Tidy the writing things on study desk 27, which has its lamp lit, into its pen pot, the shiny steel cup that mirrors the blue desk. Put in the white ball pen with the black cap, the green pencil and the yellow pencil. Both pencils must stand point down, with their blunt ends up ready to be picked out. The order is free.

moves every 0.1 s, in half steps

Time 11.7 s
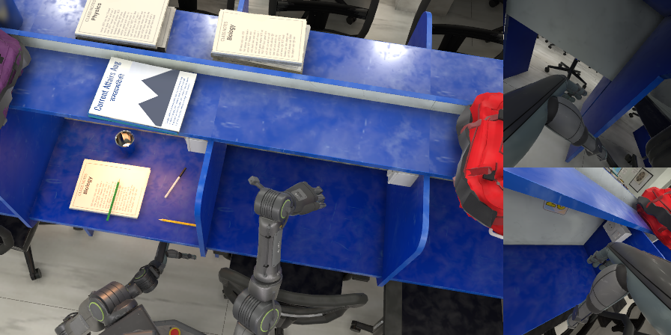C564 R549865393500600500582500558114t518487647i525624648m505625649r485625645l467623622e520871317 L458999420585541532534503406114t518513647i525376648m505376649r485375645l467377622e353999328

R499498497 L500498500
Lm500502500
R498498496 Li498500500m500523498r500512501l500503502
Li495500500m500552482r500549492l502526508
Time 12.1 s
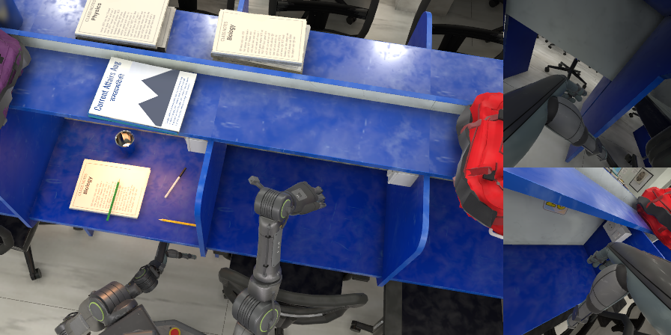C564 R549865393500600500582500558114t518487647i525624648m505625649r485625645l467623622e520871317 L458999420585541532534503406111t518513647i524376648m505391648r485383645l467379624e353999329

L499498497i494500499m502564454r502570465l507563495
Li495500499m503546449r503559437l509572461
Lm502519464r503528449l506546446
Ll501512458
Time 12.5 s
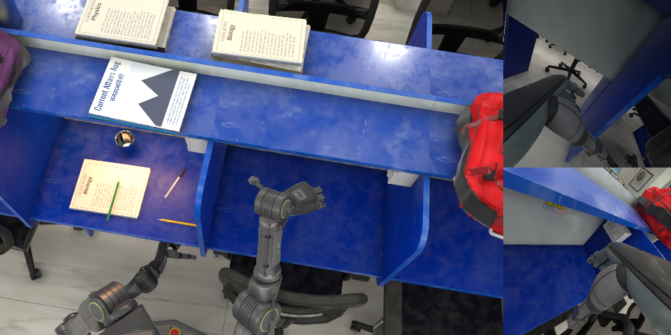C564 R549865393500600500582500558114t518487647i525624648m505625649r485625645l467623622e520871317 L458999420585541532534503406083t518513647i518376647m507448594r488453585l475456583e353999328

Lm500501493l499498481
Lm500500495r500500497l500498494
L497500498t500498501i500508502r500499495l501500497
L486514496495496504500t500495501i500512502
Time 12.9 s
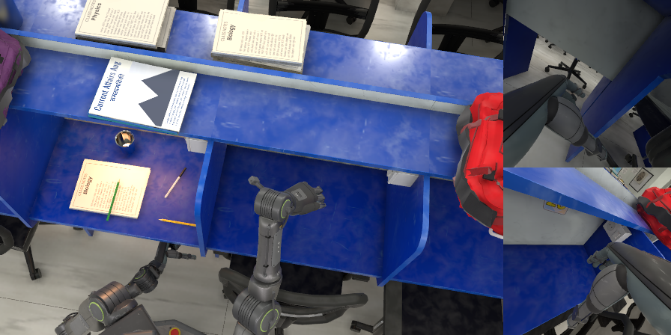C564 R549865393500600500582500558114t518487647i525624648m505625649r485625645l467623622e520871317 L458999420585541532534503406080t518512647i518381649m507448589r488453580l475454572e353999328

L472532488488490507500t500492501i500514501
L454552482479484510500t500489501i500511500
L440566475474480514500t500490500i500510500
L430576468470478516500i500510496
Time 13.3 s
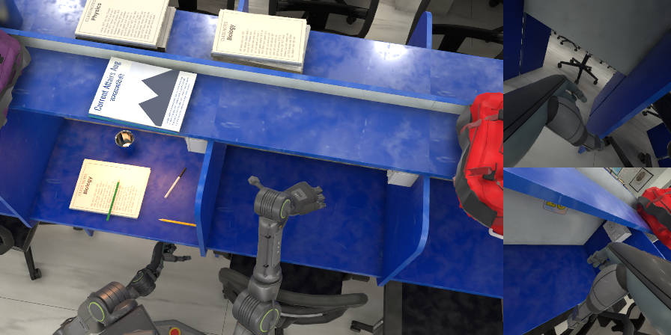C564 R549865393500600500582500558114t518487647i525624648m505625649r485625645l467623622e520871317 L451999417580550534542495410059t518499649i518396649m507448589r488453579l475454571e352999324

L426580463469476518500t500497499i500511490
L422580458467476517500t499495500i500510485
L422578455467476517500t499492500i501509485
L421574450469476518500t500491497i502509490
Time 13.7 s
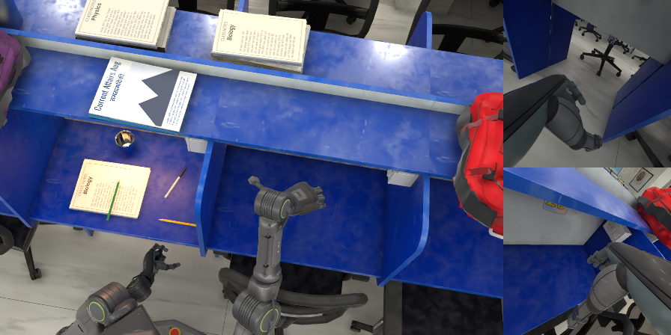C564 R549865393500600500582500558114t518487647i525624648m505625649r485625645l467623622e520871317 L438999411570563534555483418045t517492648i519411632m507448589r488453579l475454571e350999315

L422570444468476519500t501490491i502509496
L423566439468476519500t500489485i501510499
L422562436469476518500t501489483i500505500
L422560434469478518500t501490488i500504500
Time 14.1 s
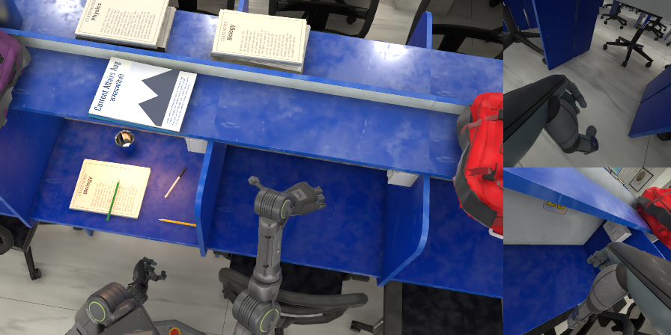C564 R549865393500600500582500558114t518487647i525624648m505625649r485625645l467623622e520871317 L424999401559575531568476430025t519478631i520421630m507448588r488453579l475454571e350999307

L422556429469478518500t502490494
L423552425468478519500t501491499
L423548420468478519500
L426544420469478518500t500498500i500501500
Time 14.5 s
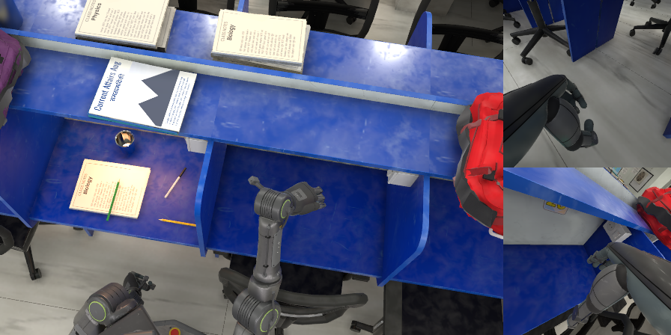C564 R549865393500600500582500558114t518487647i525624648m505625649r485625645l467623622e520871317 L411999389547585524578472444015t520468628i520422630m507448588r488453579l475454571e349999299

L432538421472480517500t500498500
L440532431476482515500t500502500
L451524444480486513500t501499499i501504499m500500499r500499499l500499499
L469514463t500499500i500501500m501500500r500499500l500499500
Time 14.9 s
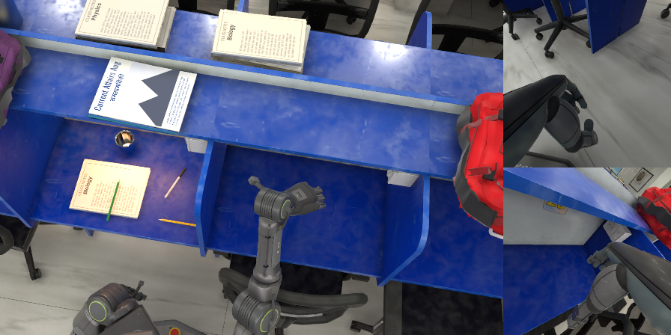C564 R549865393500600500582500558114t518487647i525624648m505625649r485625645l467623622e520871317 L401999377538591516585472456013t520467628i521424630m507448588r488452578l475453571e349999293

L486506481492496504500t500498499i500501499m500499500
Lt500498500i499499500m500500501
Li500499500
L500498500
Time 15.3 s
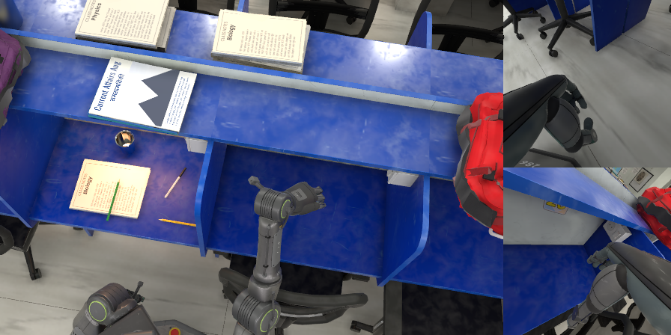C564 R549865393500600500582500558114t518487647i525624648m505625649r485625645l467623622e520871317 L400999376537592514586472457011t520465628i521423629m507448589r488452579l474453571e349999292

hold
hold
hold
L500496500
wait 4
R501496496 L500496500
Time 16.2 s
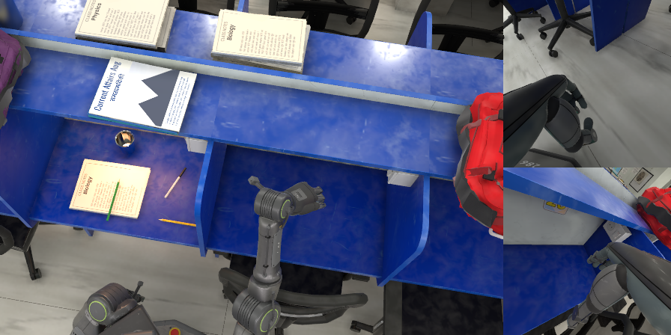C564 R549865393500600500582500558114t518487647i525624648m505625649r485625645l467623622e520871317 L400999376537592514586472457011t520465628i521423629m507448589r488452579l474453571e348999293

R501490496e500492500 L500490500e500492500
R499482497e500484500 L500482500e500482500
R499470497e502474501 L498472499e500472500
R499462497e502464501 L498462499e500462500
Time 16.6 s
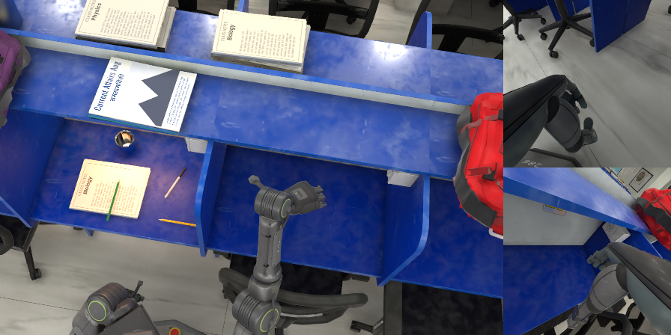C564 R549863393500600500582500558114t518487647i525624648m505625649r485625645l467623622e520869317 L400999376537592514586472457011t520465628i521423629m507448589r488452579l474453571e348999293

R499452497e500454500 L498452499e500454500
R499442497e494440498 L500442500e500448500
R499498497e524514514 L500498500e504484501
Re505522503 Le502516501
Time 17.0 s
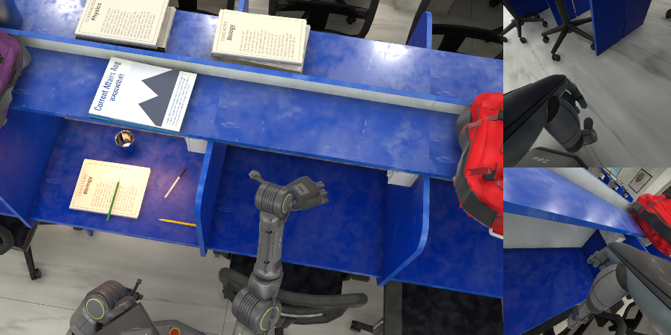C564 R549856393500600500582500558114t518487647i525624648m505625649r485625645l467623622e520862318 L400999376537592514586472457011t520465628i521423629m507448589r488452579l474453571e348999293

R501532498
hold
hold
R503496495
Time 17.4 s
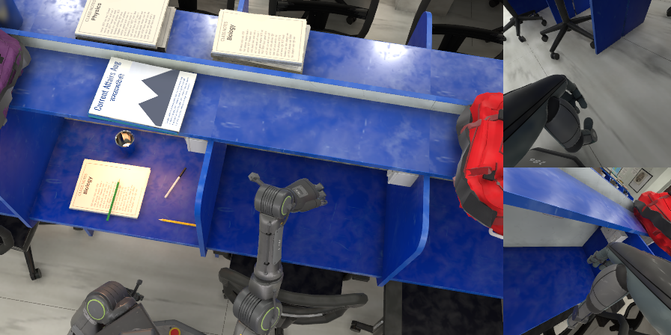C564 R549859393500600500582500558114t518487647i525624648m505625649r485625645l467623622e521866318 L400999376537592514586472457011t520465628i521423629m507448589r488452579l474453571e348999293

R524490492506502499500
R546476485511502498500
R562464476517504497500
R567464475518504498500
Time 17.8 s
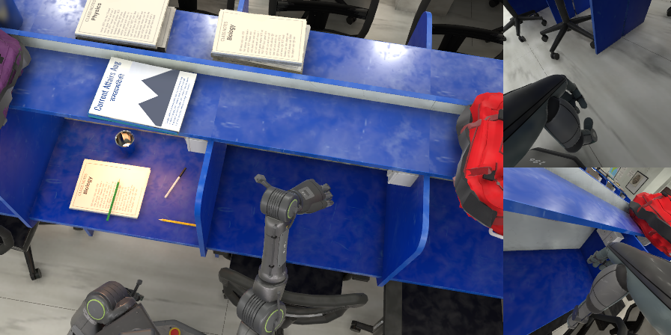C564 R555857392501600504582497557114t518487647i525624648m505625649r485625645l467623622e524865316 L400999376537592514586472457011t520465628i521423629m507448589r488452579l474453571e348999293

R548474482
hold
hold
R501496496
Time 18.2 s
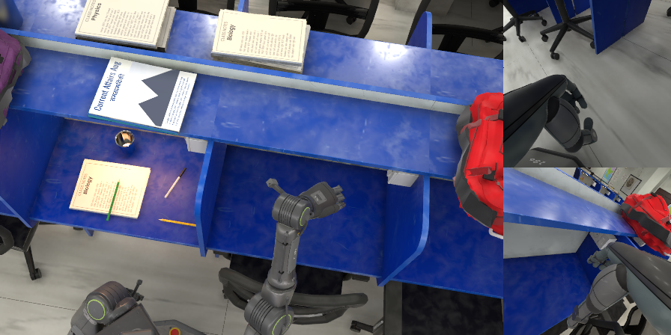C564 R561854390501600510583493556114t518487647i525624648m505625649r485625645l467623622e528865314 L400999376537592514586472457011t520465628i521423629m507448589r488452579l474453571e348999293

hold
hold
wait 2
R499498494
hold
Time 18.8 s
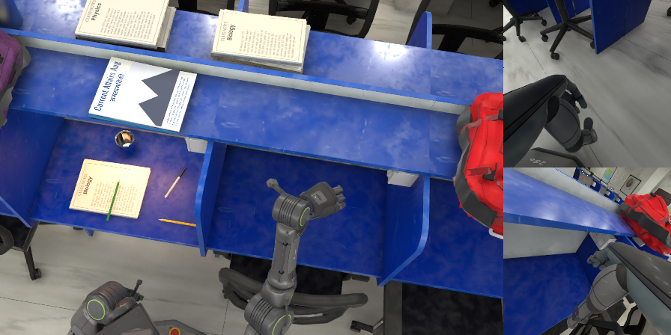C564 R561854390502600510583493556114t518487647i525624648m505625649r485625645l467623622e528865314 L400999376537592514586472457011t520465628i521423629m507448589r488452579l474453571e348999293

hold
hold
hold
R498494496 L499494497
R498486496e497486498 L499488497e500492500
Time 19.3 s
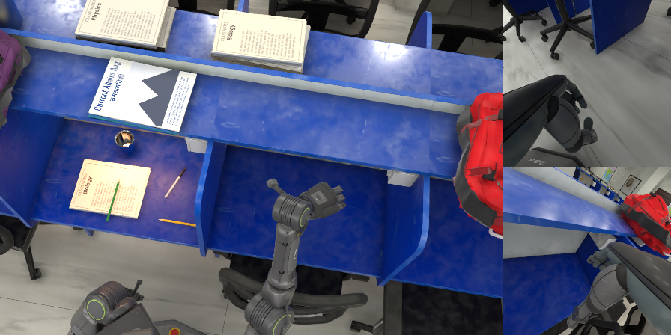C564 R561853390502600510583493556114t518487647i525624648m505625649r485625645l467623622e529865314 L400999376537592514586472457011t520465628i521423629m507448589r488452579l474453571e348999293

R498476496e497476498 L500476500e500482500
R501464496e500468500 L500466500e499470502
R501456496e500458500 L500456500e499458502
R501446496e498446499 L500448500e500450500
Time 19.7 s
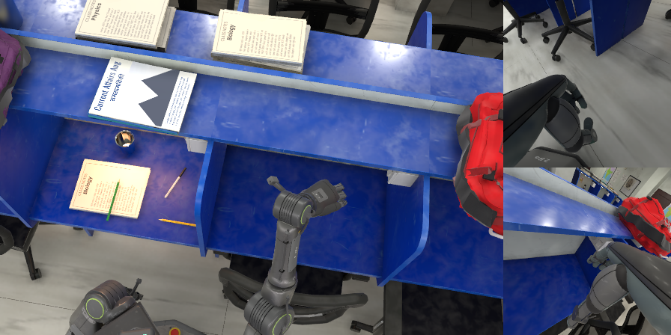C564 R561848389502600510583493556114t518487647i525624648m505625649r485625645l467623622e528860313 L400999376537592514586472457011t520465628i521423629m507448589r488452579l474453571e348999293

R499436497e491434496 L500438500e500444500
R499498497e524514514 L500498500e506482502
Re508526506 Le502514501
Re500532500 Le500534500
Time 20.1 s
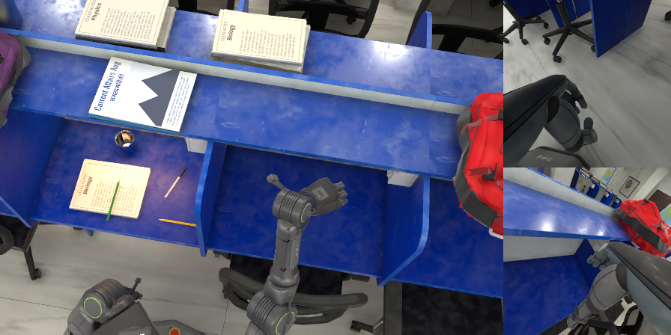C564 R561847390502600510583493555114t518487647i525624648m505625649r485625645l467623622e530858315 L400999376537592514586472457011t520465628i521423629m507448589r488452579l474453571e349999293

hold
R494492491
hold
R518500491502502501500
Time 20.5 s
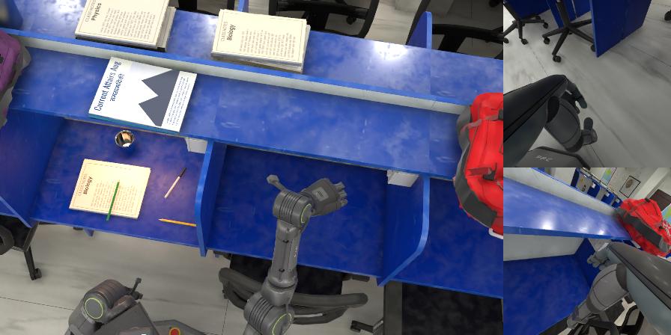C564 R561847389502600510583493556114t518487647i525624648m505625649r485625645l467623622e528858313 L400999376537592514586472457011t520465628i521423629m507448589r488452579l474453571e348999293

R545498482506504502500
R577496467509506501500
R603494458513508502500
R607498454513510502500
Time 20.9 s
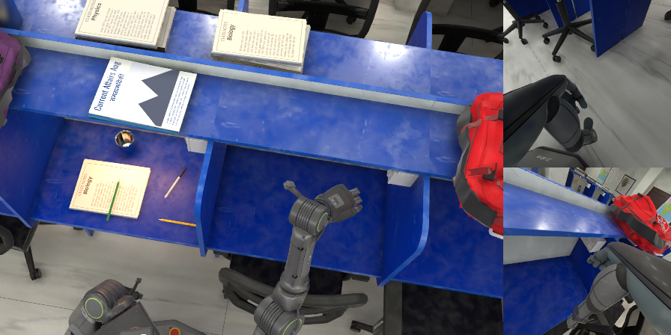C564 R573846385501599515585491552114t518487647i525624648m505625649r485625645l467623622e535860311 L400999376537592514586472457011t520465628i521423629m507448589r488452579l474453571e348999293

R603498453513510502500
R576500462509508501500
R545500475
R518498488
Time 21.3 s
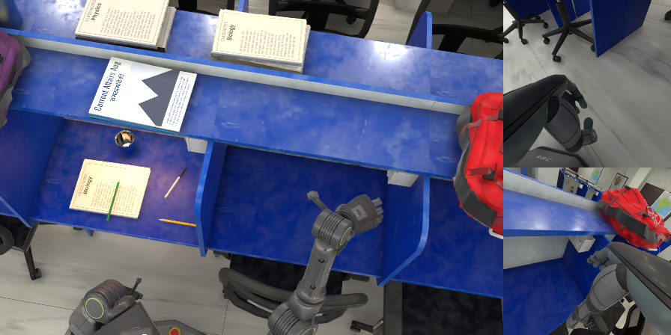C564 R585846380501598519587490548114t518487647i525624648m505625649r485625645l467623622e544863307 L400999376537592514586472457011t520465628i521423629m507448589r488452579l474453571e348999293

R503498495501502498500
R499498497
hold
hold
hold
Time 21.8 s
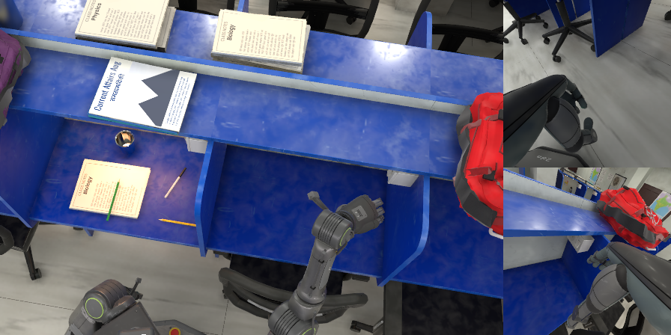C564 R585846380502598520587489548114t518487647i525624648m505625649r485625645l467623622e544863307 L400999376537592514586472457011t520465628i521423629m507448589r488452579l474453571e348999293

R499492497 L499494497
R499484497e498484499 L499486497e501488498
R498474496e500474500 L498474499e500476500
R498464496e503468502 L500464500e502464501
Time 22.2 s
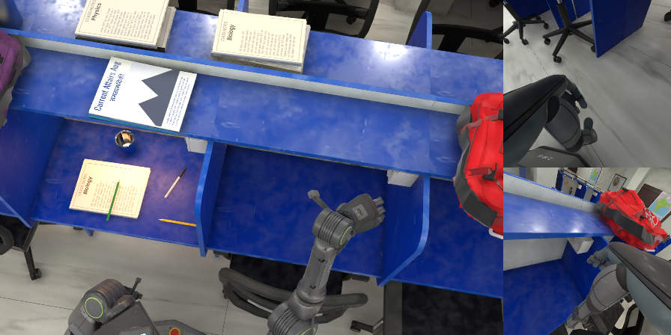C564 R585844380502598519587489548114t518487647i525624648m505625649r485625645l467623622e543861306 L400999376537592514586472457011t520465628i521423629m507448589r488452579l474453571e348999293

R499454497e502458501 L500454500e501456503
R499444497e497444498 L500444500e500448500
R499434497e489430495 L500434500e499444502
R499430494e487426494 L498432499e497444501
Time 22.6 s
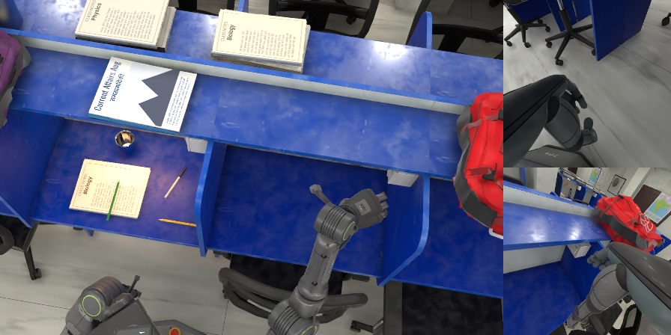C564 R585835380502598519587489548114t518487647i525624648m505625649r485625645l467623622e543852306 L400999376537592514586472457011t520465628i521423629m507448589r488452579l474453571e348995293

R499436494e491432496 L501436498e500446500
R499444497e498444499 L501444498e500448500
R499446497e502450501 L501446498e502448501
R501446498e502448501 L500446500e500446500
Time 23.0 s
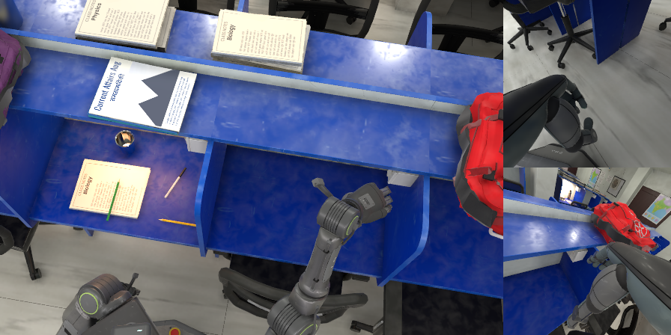C564 R585826380502598519587489548114t518487647i525624648m505625649r485625645l467623622e542842306 L400999376537592514586472457011t520465628i521423629m507448589r488452579l474453571e348987293

R499442497e500444500 L500442500e500444500
R498440496e498440499 L498440499e500444500
R498442496e498442499 L498442499e500444500
R501444496e500446500 L498446499e500446500
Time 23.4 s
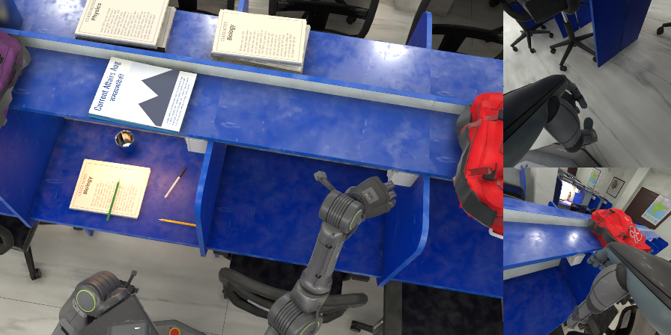C564 R585816380502598519587489548114t518487647i525624648m505625649r485625645l467623622e542833306 L400999376537592514586472457011t520465628i521423629m507448589r488452579l474453571e348978293

R501446496e503450499 L500448500e502446501
R501444496e500446500 L501444498e502446501
R499444497e500446500 L501444498e502446501
R498444496e502446501 L501444498e502446501
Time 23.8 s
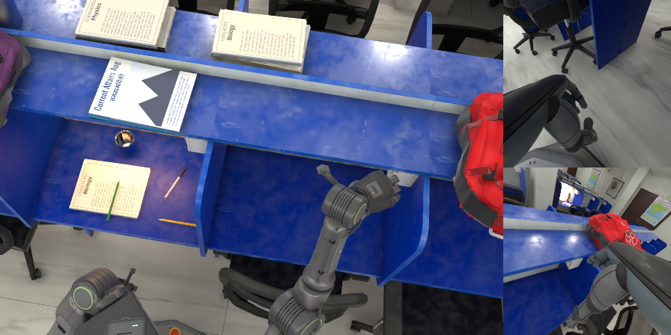C564 R585808380502598519587489548114t518487647i525624648m505625649r485625645l467623622e542824306 L400999376537592514586472457011t520465628i521423629m507448589r488452579l474453571e348969293

R498442496e500444500 L498442499e500444500
R498444496e502446501 L500444500e500444500
R501442496e500444500 L498442499e500444500
R501442496e500442500 L498442499e500444500
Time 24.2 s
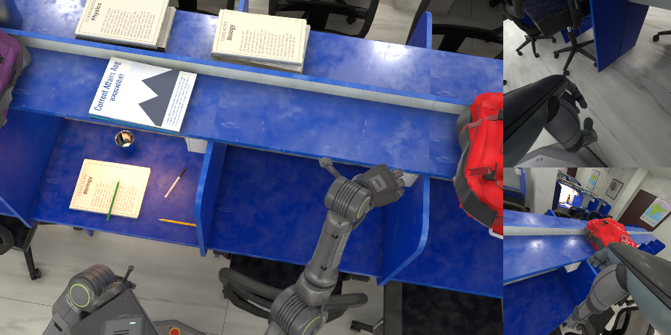C564 R585799380502598519587489548114t518487647i525624648m505625649r485625645l467623622e542815306 L400999376537592514586472457011t520465628i521423629m507448589r488452579l474453571e348960293

R501442496e498442499 L499442497e500444500
R498442496e498444499 L501442498e502446501
R498444496e500446500 L501444498e502446501
R498444496e500444500 L500444500e502446501
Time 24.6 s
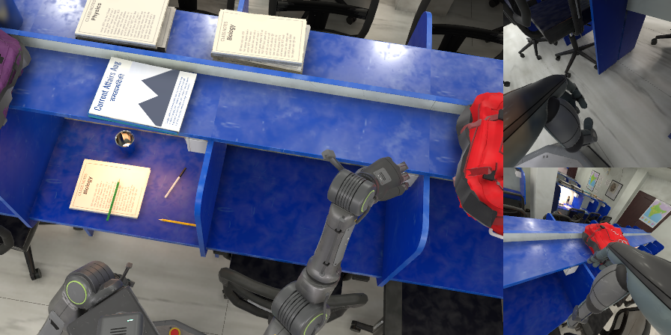C564 R585790380502598519587489548114t518487647i525624648m505625649r485625645l467623622e542806306 L400999376537592514586472457011t520465628i521423629m507448589r488452579l474453571e348951293

R499444497e500446500 L500444500e502446501
R501444496e500444500 L500444500e500444500
R499444494e502446501 L499444497e502446501
R499446494e502448501 L499446497e500446500
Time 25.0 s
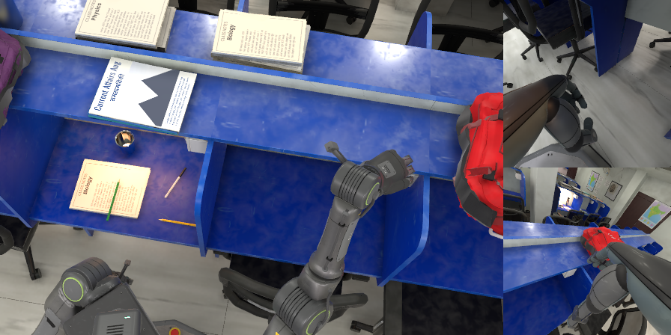C564 R585781380502598519587489548114t518487647i525624648m505625649r485625645l467623622e542797306 L400999376537592514586472457011t520465628i521423629m507448589r488452579l474453571e348942293

R499448494e504452501 L499448497e502448501
R499454497e509460504 L500454500e502448501
R499462497e513472506 L500464500e503454502
R499474497e509480504 L500474500e503468502
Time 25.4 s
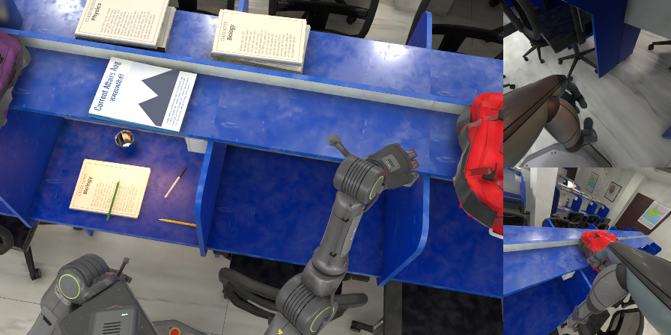C564 R585774380502598520587489548114t518487647i525624648m505625649r485625645l467623622e543791306 L400999376537592514586472457011t520465628i521423629m507448589r488452579l474453571e348933293

hold
L499492497
hold
hold
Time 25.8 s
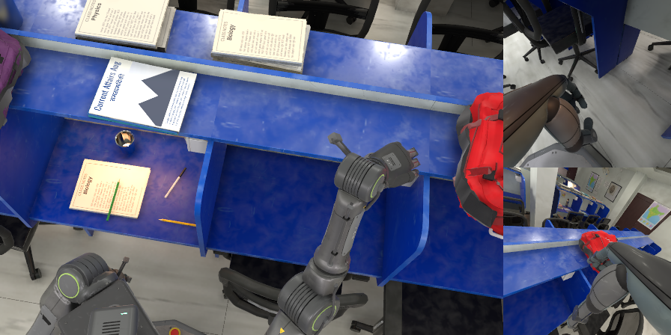C564 R585773380502598519587489548114t518487647i525624648m505625649r485625645l467623622e544790307 L400999376537592514586472457011t520465628i521423629m507448589r488452579l474453571e348931293

hold
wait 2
R499494494 L500494500
R499486494e500486500 L498486499e502488501
R499474494e500476500 L498474499e502478501
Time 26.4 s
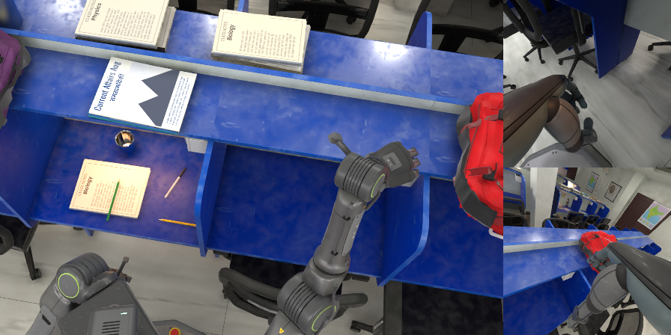C564 R585772380502598519587489548114t518487647i525624648m505625649r485625645l467623622e544789307 L400999376537592514586472457011t520465628i521423629m507448589r488452579l474453571e348931293

R498464496e502466501 L499464497e502464501
R498454496e502456501 L499454497e502456501
R499446497e498444499 L501446498e502450501
R501436496e491430496 L501436498e499444502
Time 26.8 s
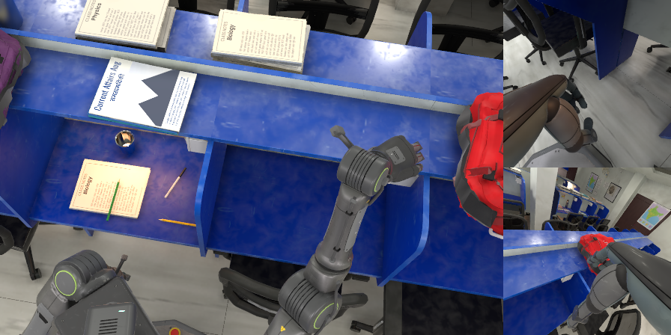C564 R585765380502598519587489548114t518487647i525624648m505625649r485625645l467623622e544782307 L400995376537592514586472457011t520465628i521423629m507448589r488452579l474453571e348924293

R499432494e487426494 L501432498e499444502
R499432494e487426494 L498432499e499444502
R498436496e492434497 L498438499e499446502
R498440496e498440499 L498442499e499446502
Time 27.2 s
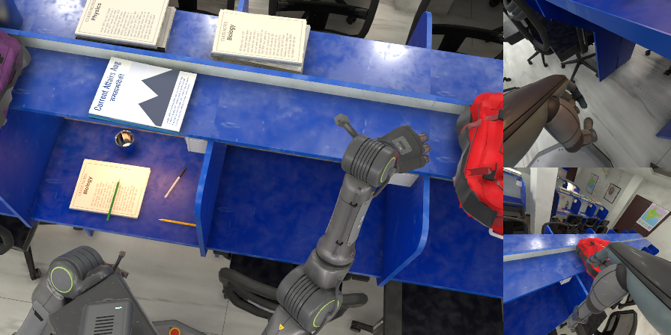C564 R585754380502598519587489548114t518487647i525624648m505625649r485625645l467623622e542770306 L400984376537592514586472457011t520465628i521423629m507448589r488452579l474453571e348915293

R501446496e502448501 L501446498e502446501
R501446496e502448501 L501444498e502446501
R501446496e502448501 L501444498e502446501
R499442494e500444500 L499442497e500446500
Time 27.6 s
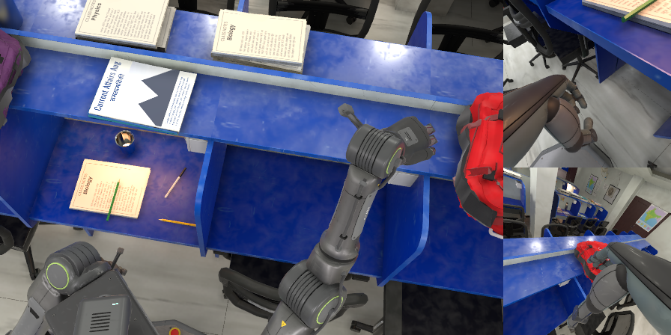C564 R586745380502598519587489548114t518487647i525624648m505625649r485625645l467623622e542762306 L400976376537592514586472457011t520465628i521423629m507448589r488452579l474453571e348906293

R496442495e500444500 L499444497e500446500
R498444496e502446501 L499446497e502446501
R499442494e500444500 L499442497e502446501
R501444496e500444500 L498444499e502446501
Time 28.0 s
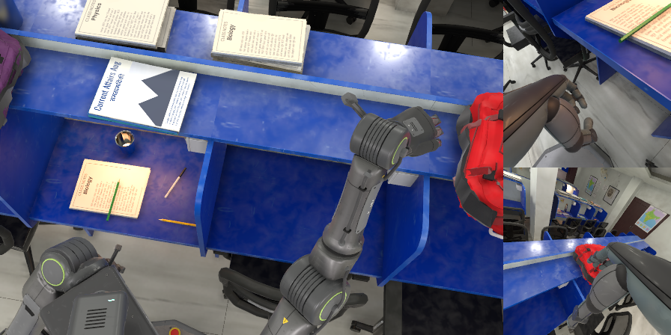C564 R585736380502598519587489548114t518487647i525624648m505625649r485625645l467623622e542753306 L400967376537592514586472457011t520465628i521423629m507448589r488452579l474453571e348897293

R499444494e500446500 L500444500e501446503
R499442494e498444499 L498444499e501446503
R499444494e500446500 L499444497e502446501
R498442496e498442499 L499442497e502446501
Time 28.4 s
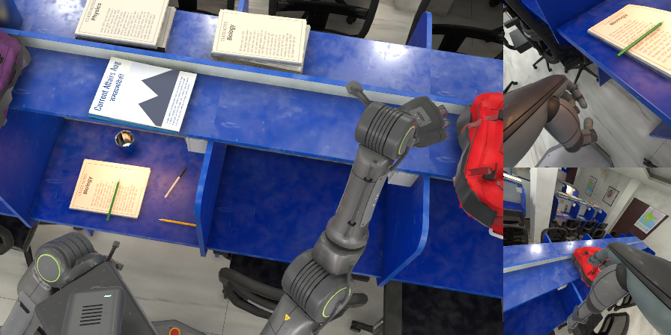C564 R585727380502598519587489548114t518487647i525624648m505625649r485625645l467623622e542744306 L400958376537592514586472457011t520465628i521423629m507448589r488452579l474453571e348888293

R499442494e498442499 L499442497e502446501
R499444494e500446500 L501444498e502446501
R499446494e502448501 L499444497e502446501
R501446496e502448501 L499446497e502448501
